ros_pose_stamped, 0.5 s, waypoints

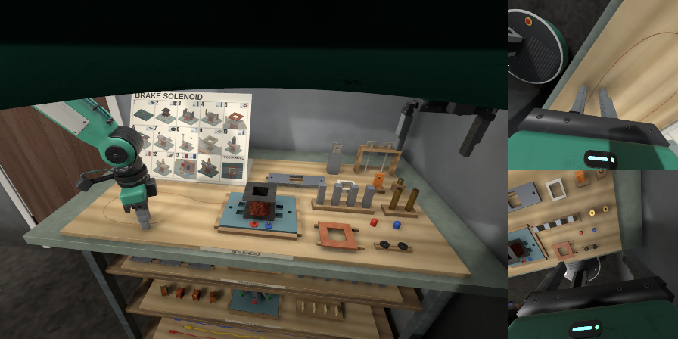R 523 -284 254, 0 0 -100, 0 -100 0, 110. L 422 345 33, 0 0 -100, 85 52 0, 25. Base. Camera 37 -23 448, 85 18 -50, 20 -98 0
right_pose: {position: {x: 0.5229, y: -0.2844, z: 0.2543}, orientation: {x: 1.000, y: 0.000, z: -0.001, w: 0.000}}
right_gripper: {position: 0.1100}
left_pose: {position: {x: 0.4218, y: 0.3447, z: 0.0325}, orientation: {x: -0.488, y: -0.873, z: -0.001, w: 0.000}}
left_gripper: {position: 0.0250}
base: {forward: 0.0000, left: 0.0000, turn_left: 0.000}

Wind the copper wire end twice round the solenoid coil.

right_pose: {position: {x: 0.5229, y: -0.2849, z: 0.2542}, orientation: {x: 1.000, y: 0.000, z: -0.002, w: -0.002}}
left_pose: {position: {x: 0.4222, y: 0.3455, z: 0.0259}, orientation: {x: -0.489, y: -0.872, z: -0.003, w: 0.000}}
base: {forward: 0.0000, left: -0.0004, turn_left: 0.000}
